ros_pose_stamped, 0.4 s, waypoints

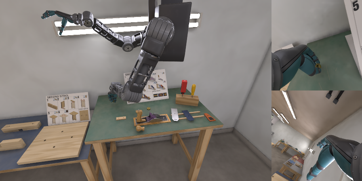R 721 127 700, 75 35 -57, 52 24 82, 96, tips 15 -12 123, 21 106 124, 4 106 125, -13 107 122. L 471 -53 49, 1 -1 -100, -80 60 -1, 12, tips 15 -32 125, 21 -60 126, 4 -58 125, -12 -53 122. Base. Camera -15 843 680, 25 -84 -47, -97 -26 -5
right_pose: {position: {x: 0.7208, y: 0.1269, z: 0.6997}, orientation: {x: 0.477, y: 0.747, z: 0.390, w: 0.250}}
right_gripper: {position: 0.0960}
right_thumb: {thumb_x: 0.0150, thumb_y: -0.0121, thumb_z: 0.1231}
right_index: {index_x: 0.0211, index_y: 0.1057, index_z: 0.1242}
right_middle: {middle_x: 0.0040, middle_y: 0.1064, middle_z: 0.1253}
right_ring: {ring_x: -0.0125, ring_y: 0.1067, ring_z: 0.1216}
left_pose: {position: {x: 0.4715, y: -0.0534, z: 0.0495}, orientation: {x: -0.446, y: 0.895, z: -0.005, w: 0.000}}
left_gripper: {position: 0.0124}
left_thumb: {thumb_x: 0.0146, thumb_y: -0.0320, thumb_z: 0.1247}
left_index: {index_x: 0.0212, index_y: -0.0604, index_z: 0.1262}
left_middle: {middle_x: 0.0039, middle_y: -0.0582, middle_z: 0.1249}
left_ring: {ring_x: -0.0122, ring_y: -0.0526, ring_z: 0.1218}
base: {forward: 0.0000, left: 0.0000, turn_left: 0.000}

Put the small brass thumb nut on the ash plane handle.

right_pose: {position: {x: 0.7200, y: 0.1265, z: 0.6991}, orientation: {x: 0.477, y: 0.747, z: 0.391, w: 0.250}}
right_thumb: {thumb_x: 0.0149, thumb_y: -0.0120, thumb_z: 0.1231}
right_index: {index_x: 0.0211, index_y: 0.1056, index_z: 0.1242}
right_middle: {middle_x: 0.0039, middle_y: 0.1063, middle_z: 0.1253}
right_ring: {ring_x: -0.0126, ring_y: 0.1067, ring_z: 0.1216}
left_pose: {position: {x: 0.4704, y: -0.0539, z: 0.0490}, orientation: {x: -0.446, y: 0.895, z: -0.005, w: 0.001}}
left_gripper: {position: 0.0003}
left_thumb: {thumb_x: 0.0169, thumb_y: -0.0517, thumb_z: 0.1182}
left_index: {index_x: 0.0201, index_y: -0.0465, index_z: 0.1211}
left_middle: {middle_x: 0.0043, middle_y: -0.0541, middle_z: 0.1233}
left_ring: {ring_x: -0.0122, ring_y: -0.0528, ring_z: 0.1218}
base: {forward: -0.0924, left: -0.0353, turn_left: 0.117}
